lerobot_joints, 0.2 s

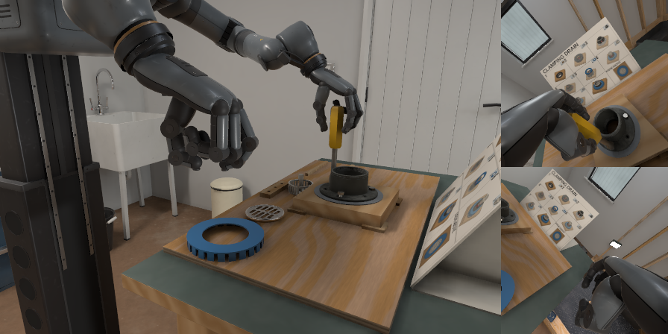R joints 81 86 -99 123 -131 41 -112, 482 -203 205, 1 0 -100, 99 16 1, 9, tips 17 29 107, 25 64 109, 6 44 75, -13 40 67. L joints 13 73 -38 124 30 -55 58, 529 272 193, 2 0 -100, -100 4 -2, 34, tips 17 -21 124, 26 -72 125, 6 -72 125, -13 -40 67. Torso joints 857. Base. Camera 690 -535 319, -41 87 -27, 91 42 0
{"right_j1.pos": 80.6, "right_j2.pos": 86.1, "right_j3.pos": -99.1, "right_j4.pos": 123.0, "right_j5.pos": -131.2, "right_j6.pos": 40.8, "right_j7.pos": -112.2, "right_grip.pos": 9, "right_thumb_x.pos": 17.0, "right_thumb_y.pos": 28.6, "right_thumb_z.pos": 107.5, "right_index_x.pos": 25.5, "right_index_y.pos": 64.0, "right_index_z.pos": 109.3, "right_middle_x.pos": 5.6, "right_middle_y.pos": 43.9, "right_middle_z.pos": 75.0, "right_ring_x.pos": -13.1, "right_ring_y.pos": 40.4, "right_ring_z.pos": 66.8, "left_j1.pos": 12.7, "left_j2.pos": 72.9, "left_j3.pos": -37.6, "left_j4.pos": 124.1, "left_j5.pos": 30.2, "left_j6.pos": -55.5, "left_j7.pos": 58.0, "left_grip.pos": 35, "left_thumb_x.pos": 16.5, "left_thumb_y.pos": -21.4, "left_thumb_z.pos": 123.8, "left_index_x.pos": 25.8, "left_index_y.pos": -71.8, "left_index_z.pos": 124.9, "left_middle_x.pos": 5.6, "left_middle_y.pos": -71.8, "left_middle_z.pos": 124.8, "left_ring_x.pos": -13.1, "left_ring_y.pos": -39.9, "left_ring_z.pos": 66.7, "t1.pos": 857.2, "forward.pos": 0.0, "left.pos": 0.0, "turn_left.pos": 0.0}

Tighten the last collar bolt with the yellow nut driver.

{"right_j1.pos": 80.6, "right_j2.pos": 86.1, "right_j3.pos": -99.1, "right_j4.pos": 123.0, "right_j5.pos": -131.2, "right_j6.pos": 40.9, "right_j7.pos": -112.1, "right_grip.pos": 9, "right_thumb_x.pos": 16.9, "right_thumb_y.pos": 28.6, "right_thumb_z.pos": 107.4, "right_index_x.pos": 25.6, "right_index_y.pos": 64.1, "right_index_z.pos": 109.5, "right_middle_x.pos": 5.6, "right_middle_y.pos": 43.9, "right_middle_z.pos": 75.1, "right_ring_x.pos": -13.2, "right_ring_y.pos": 40.4, "right_ring_z.pos": 66.9, "left_j1.pos": 12.7, "left_j2.pos": 72.9, "left_j3.pos": -37.6, "left_j4.pos": 124.1, "left_j5.pos": 30.2, "left_j6.pos": -55.4, "left_j7.pos": 58.0, "left_grip.pos": 30, "left_thumb_x.pos": 16.5, "left_thumb_y.pos": -25.4, "left_thumb_z.pos": 123.8, "left_index_x.pos": 25.8, "left_index_y.pos": -66.8, "left_index_z.pos": 124.9, "left_middle_x.pos": 5.6, "left_middle_y.pos": -67.8, "left_middle_z.pos": 124.8, "left_ring_x.pos": -13.1, "left_ring_y.pos": -39.9, "left_ring_z.pos": 66.6, "t1.pos": 857.2, "forward.pos": 0.0, "left.pos": 0.0, "turn_left.pos": 0.0}
